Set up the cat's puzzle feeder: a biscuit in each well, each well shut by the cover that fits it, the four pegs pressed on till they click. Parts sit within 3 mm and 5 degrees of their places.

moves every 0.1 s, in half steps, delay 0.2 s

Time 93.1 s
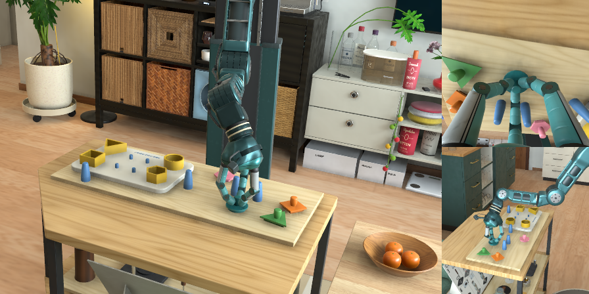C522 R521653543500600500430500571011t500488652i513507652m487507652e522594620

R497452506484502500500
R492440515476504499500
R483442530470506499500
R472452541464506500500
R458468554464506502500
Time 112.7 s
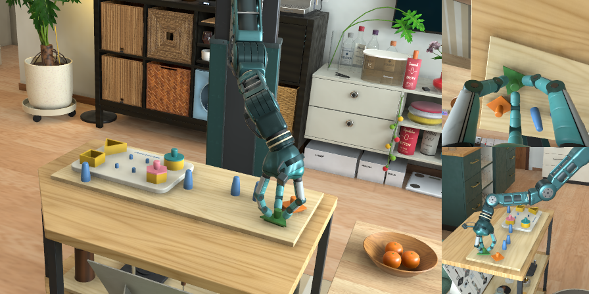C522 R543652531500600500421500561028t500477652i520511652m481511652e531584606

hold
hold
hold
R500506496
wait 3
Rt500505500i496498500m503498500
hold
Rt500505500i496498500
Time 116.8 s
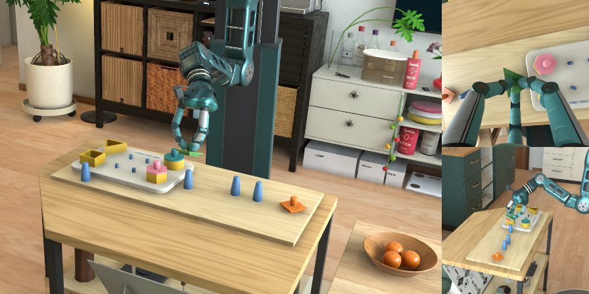C522 R488631571488592463456529585011t500487652i513507652m487507651e526604660

R413504563505524507500
R413504561503522506500
R413504561506522505500
R411504561510522503500
R412502557514520497500
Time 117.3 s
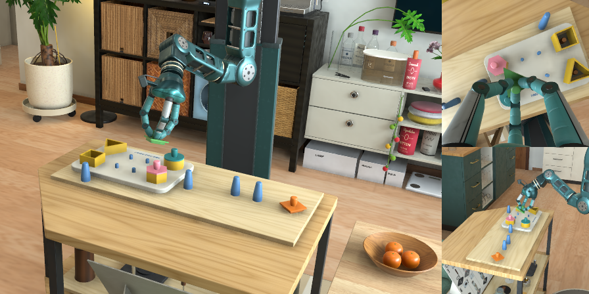C522 R464631589478592468473526593011t500487652i513507652m487507651e527604662

R418502552521516488500
R425502544526514481500
R434508539526512479500
R442514536523510476500
R455526529518508478500
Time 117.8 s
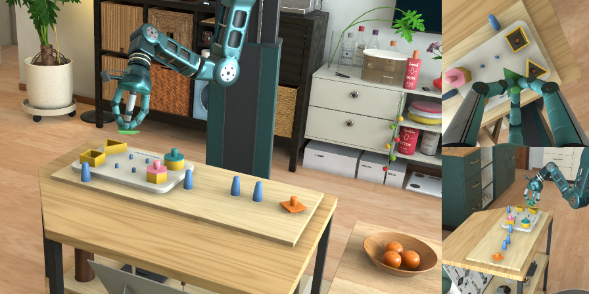C522 R443631604484598487490512599011t500487652i513507652m487507651e514603655

R470534521514506483500
R485534510509504489500
R496526504507502495500
R502516498
hold
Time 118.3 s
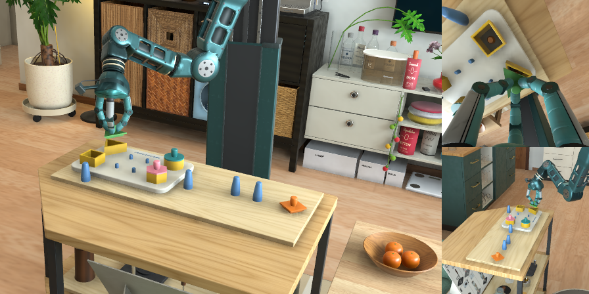C522 R433638610500600499496501600011t500487652i513507652m487507651e499599650

R504502498
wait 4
R504500498
hold
R504500500
hold
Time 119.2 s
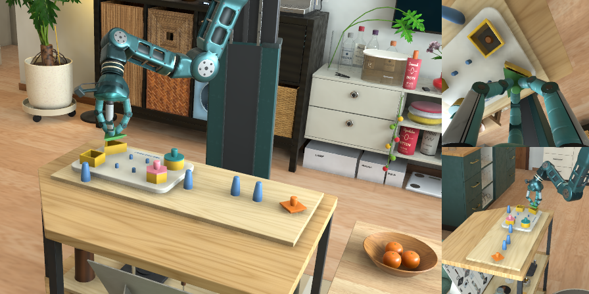C522 R433639610500600500496500600011t500487652i513507652m487507651e499599650

hold
R504510496500502500500
R505520494
R507522495500502500500
R506520499
R504518498
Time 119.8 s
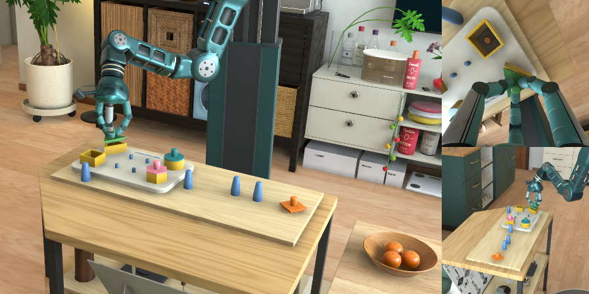C522 R433641610500600500497500600011t500487652i513507652m487507651e499599650

R504514498
R504508498
hold
hold
Rt500510495i487492492m513493493
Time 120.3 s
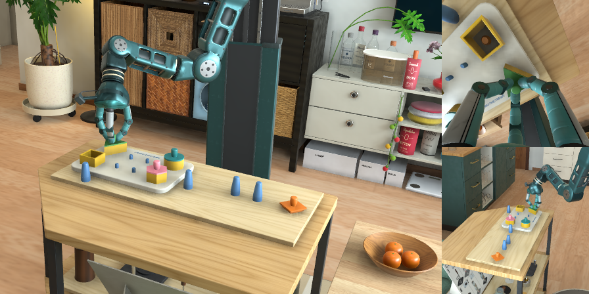C522 R434644610500600500498500600011t500488652i513507652m487507651e500600650

Rt500501500i499500500m501500500
Rt500499500i501500500m499500500
Rt500499500i501501500m499501500
Rt500498499i501501499m499501499
R502504498t500498500i502501500m498501500
Rt500492500i505503500m494503500
R502502498500500500500m494503501
Rt500492501i505503501m497502501
R504502498t500495501
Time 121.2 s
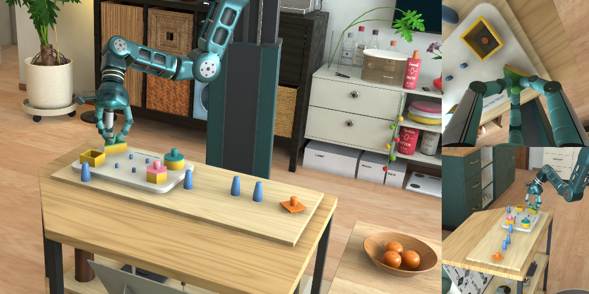C522 R433645610500600500498500600020t500483652i516509652m483510651e500600650

Rt500496501
hold
Rt500503499i496498499m504498499
Rt500508497i491495496m508495496
Rt500512496i487492494m512493494
R504492498t500499501i503502501m496502501
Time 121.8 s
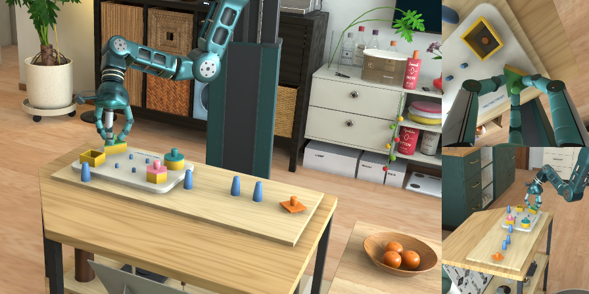C522 R433645610500600500498500600030t500475652i520512652m481511652e500600650

R504472498i507504503m493504503
R504460498i508504504m492505504
R508460497498498504500i503502502m497502502
R525468489493496507500
R550476479488494515500i499499499m501500499
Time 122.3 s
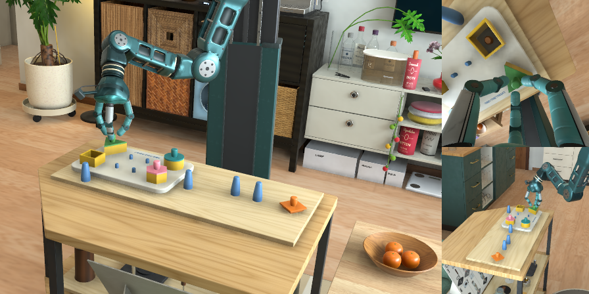C522 R434640610500600500498500600028t500478652i520511652m481511652e499599650

R569486471482492522500
R580496466477490526500
R584502465475488526500
R591504461475486524500
R597506456480482516500
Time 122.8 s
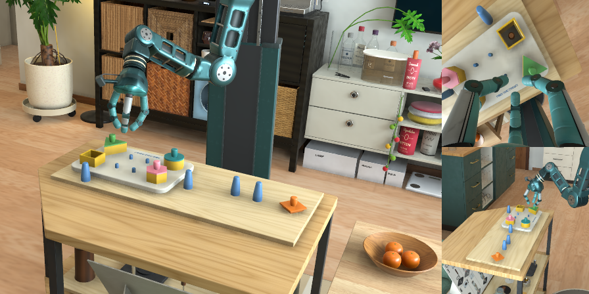C522 R445634604485598487491512599029t500477652i520511652m480511652e514603655

R602506450489478505500
R604504447494478497500
R606504445497476494500
R606506445499474494500
R606504445499474494500
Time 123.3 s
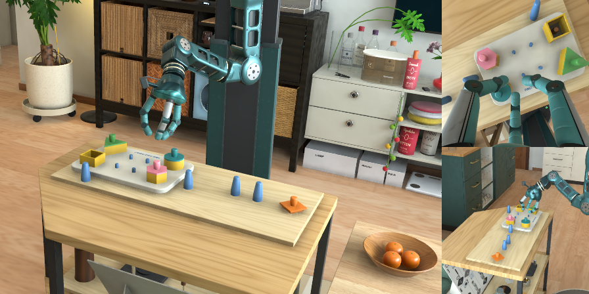C522 R469633592478593470473524593029t500477652i520511652m480511652e532604666

R606504445499474494500
R606504447499474494500
R606504447499474494500
R604504445499474494500
R604504445499474494500
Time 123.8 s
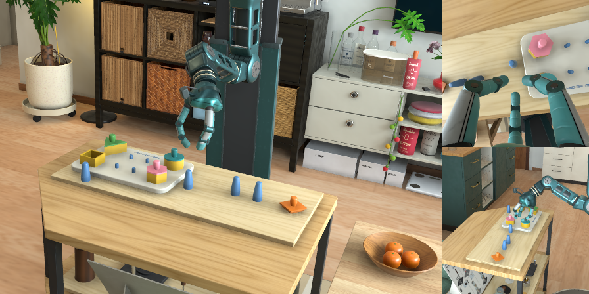C522 R496634579489593464453527584029t500477652i520511652m480511652e531604669

R604504445498474496500
R604504447498476496500
R604504445498478496500
R602504444500478496500
R602504444506480497500
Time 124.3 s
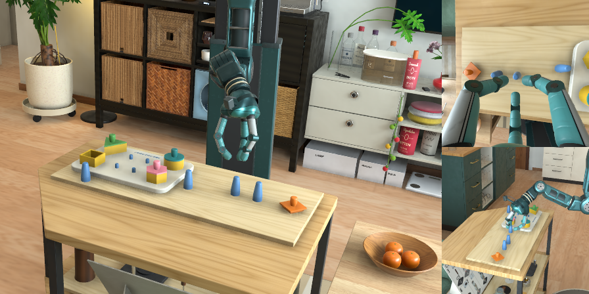C522 R522634565501592461436531571029t500477652i520511652m480511652e527604662

R598510446512482497500
R594520448516484500500
R577536458516486502500
R553548469514490503500
R528550483508494503500
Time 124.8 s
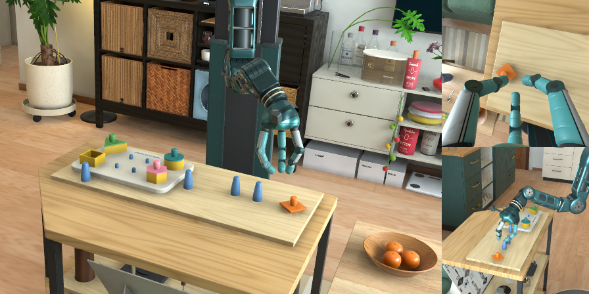C522 R548636552508594468425528560029t500477652i520511652m480511652e529603644

R513540493504496502500
R504526498502498500500
hold
hold
hold
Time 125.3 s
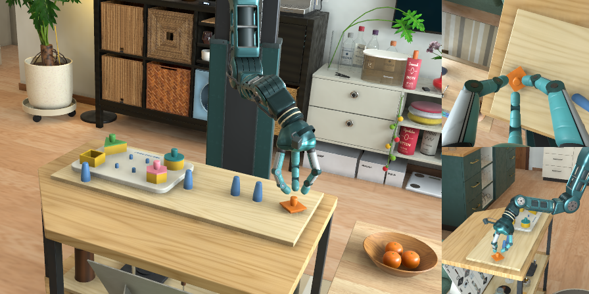C522 R555645548508596475421522557029t500477652i520511652m480511652e531601636

hold
hold
R502506498
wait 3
R504508496504500502500
R504512496510500503500
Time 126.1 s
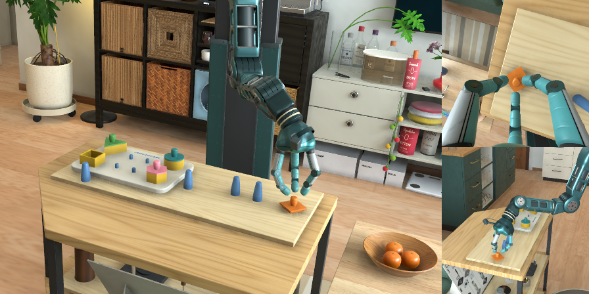C522 R555646548508596475421522558029t500477652i520511652m480511652e531601636

R505514494515500506500
R503516494519500506500
R503518494521500508500
R502518496523502508500
R502518496521500508500
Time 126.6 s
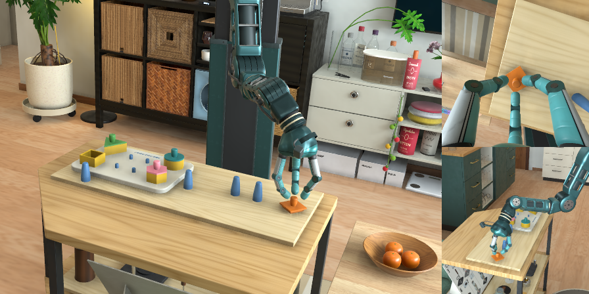C522 R555648547505599486420512559029t500477652i520511652m480511652e532599631

R502516496517500506500
R502518496
R502518496504500500500
R502514498502500500500
hold
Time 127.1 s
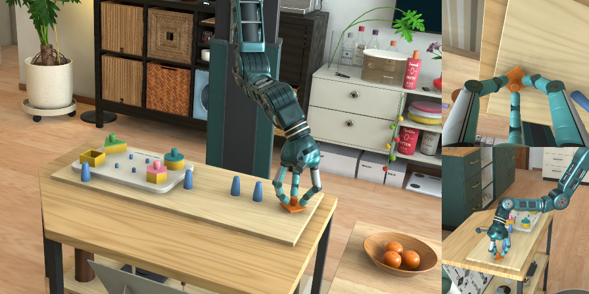C522 R555652547500600500420500560029t500477652i520511652m480511652e535595622

hold
Rt500505500i496498500m504498500
hold
Rt500505500i496498500
Rt500505500i496498500m504498500
Rt500505500i496498500m504498500
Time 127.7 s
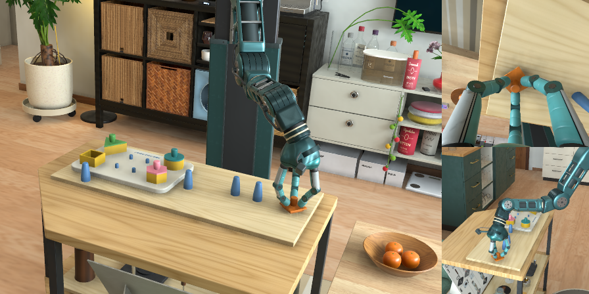C522 R555653547500600500420500560022t500481652i517510652m483510652e535594622

Rt500505500i496498500m504498500
Rt500500499i499500500m504498500
Rt500505497i494496496m506497497
Rt500513493i484491490m515491490
Rt500521489i475486483m523487483
Rt500521488i474485482m524486482
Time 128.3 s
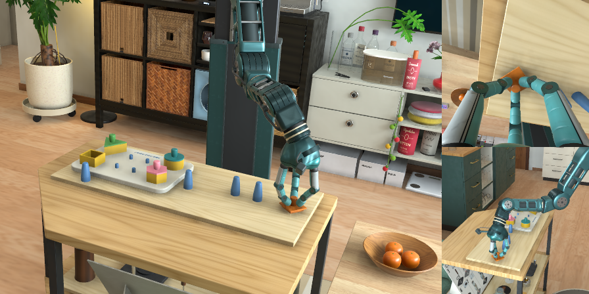C522 R555652547500600500420500560015t500485652i514508653m487508653e535594622

Rm524486483
hold
hold
R502488498498502500500
R502470498494502497500
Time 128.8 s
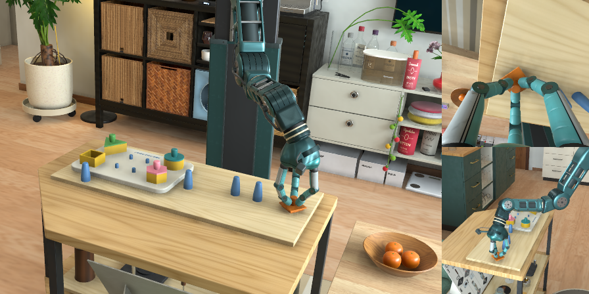C522 R555653547500600500420500560011t500487652i513507652m488507651e535594622

R498452502486504495500
R491442505477506494500
R483438508471508491500
R474442513467510488500
R456454517465510490500
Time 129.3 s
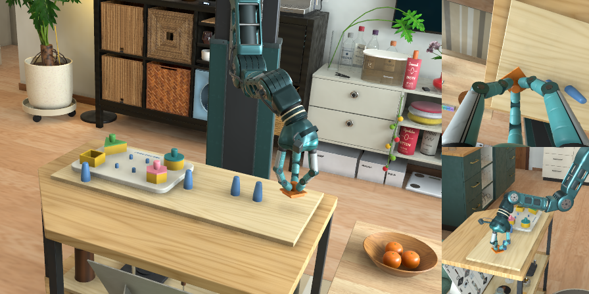C522 R554641548504599487422511562011t500487652i513507652m488507651e533597628

R439468522467512492500
R419484528476514495500
R404496530488518501500
R398502531496520504500
R398504531502522504500
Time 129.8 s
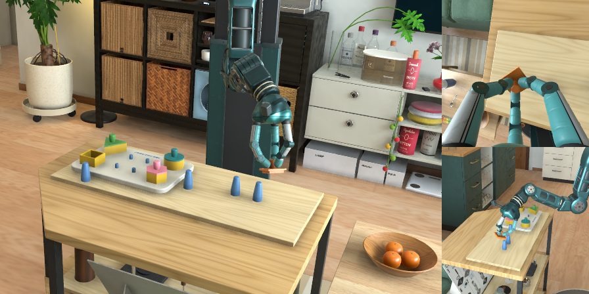C522 R538631553508592460431533564011t500487652i513507652m488507651e527603648

R398506531504524504500
R398504530504524504500
R398504530504524504500
R396504529504524504500
R398504531503524506500
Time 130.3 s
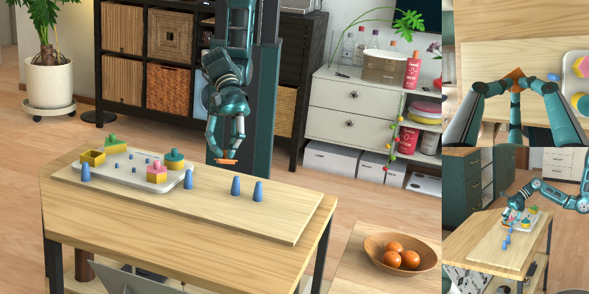C522 R510631562497591460444532576011t500487652i513507652m488507651e526604658

R396504531503524506500
R398504530504524504500
R397502527504526504500
R396502529503524506500
R396504529503524506500
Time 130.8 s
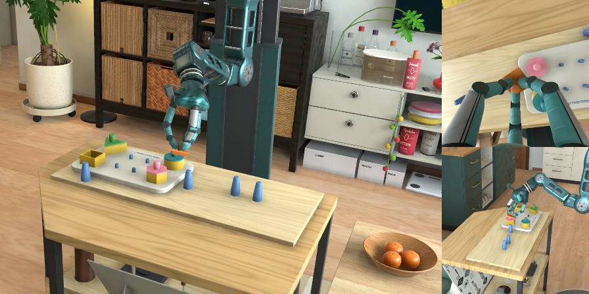C522 R481631571486592463460529587011t500487652i513507652m488507651e525604659

R396502529501524506500
R398502530504522504500
R399502528508520501500
R401502526515518496500
R409500521521516488500
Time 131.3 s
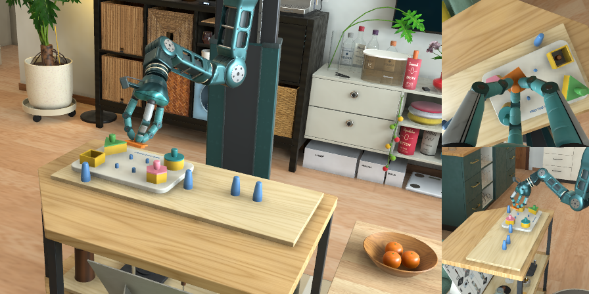C522 R453631580476592469478526594011t500487652i513507652m488507651e519604654

R420502518526512481500
R430506515527510477500
R438512514524508478500
R453524511520506480500
R467532509516506484500
